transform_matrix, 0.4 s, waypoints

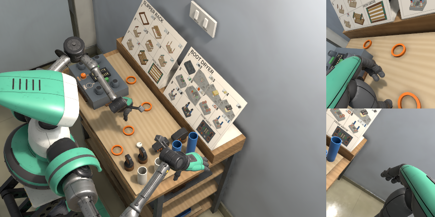R 432 -412 1105, 0 0 -100, 100 0 0, 96, tips 15 -12 123, 21 106 124, 4 106 125, -13 107 122, -28 104 102. L 454 101 878, 1 1 -100, -67 -74 -1, 47, tips 15 -16 124, 23 -78 125, 6 -78 125, -10 -40 66, -21 -39 60. Base. Camera -104 -943 2378, 38 51 -77, 84 -54 5
right matrix: 0.001 1.000 -0.004 0.432 1.000 -0.001 -0.002 -0.412 -0.002 -0.004 -1.000 1.105; gripper: 0.096; thumb: 0.015 -0.012 0.123; index: 0.021 0.106 0.124; middle: 0.004 0.106 0.125; ring: -0.013 0.107 0.122; little: -0.028 0.104 0.102
left matrix: 0.740 -0.673 0.010 0.454 -0.673 -0.740 0.010 0.101 0.001 -0.014 -1.000 0.878; gripper: 0.047; thumb: 0.015 -0.016 0.124; index: 0.023 -0.078 0.125; middle: 0.006 -0.078 0.125; ring: -0.010 -0.040 0.066; little: -0.021 -0.039 0.060
base: 0.000 0.000 0.000

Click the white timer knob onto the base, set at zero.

right matrix: 0.001 1.000 -0.004 0.431 1.000 -0.001 -0.001 -0.412 -0.001 -0.004 -1.000 1.105
left matrix: 0.792 -0.610 0.005 0.441 -0.610 -0.792 -0.001 -0.032 0.004 -0.002 -1.000 0.834; middle: 0.006 -0.077 0.125; ring: -0.010 -0.040 0.065; little: -0.021 -0.039 0.059
